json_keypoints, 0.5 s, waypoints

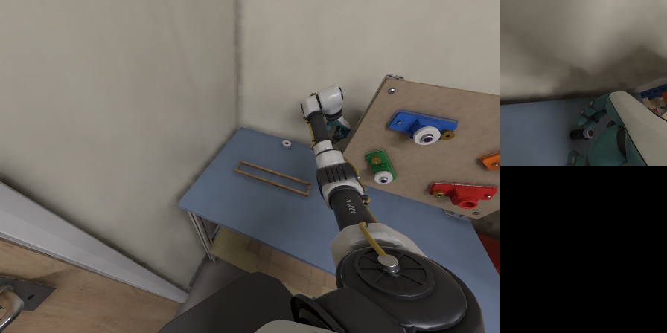R 440 -672 935, -12 10 -99, -13 -99 -8, 38, tips 15 21 125, 24 73 126, 6 73 126, -10 40 66, -22 39 60. Base. Head -30 42. Camera 106 -47 1383, 58 -37 -72, -50 -87 4
{"arm": {"points": [455.0, -683.4, 1053.6, 444.0, -643.4, 937.4, 436.6, -700.2, 932.8], "thumb": [15.2, 20.8, 124.6], "index": [23.7, 73.4, 125.8], "middle": [6.1, 73.3, 125.7], "ring": [-9.8, 40.1, 66.5], "little": [-21.7, 39.3, 60.0]}, "base": [0.0, 0.0, 0.000], "head": [-0.521, 0.732]}

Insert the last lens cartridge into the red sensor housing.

{"arm": {"points": [401.7, -710.9, 1047.5, 401.4, -677.7, 928.7, 373.4, -727.8, 928.6], "thumb": [15.4, 20.8, 124.9], "ring": [-9.9, 40.1, 66.5], "little": [-21.5, 39.3, 60.1]}, "base": [0.0, 0.1, 0.001]}
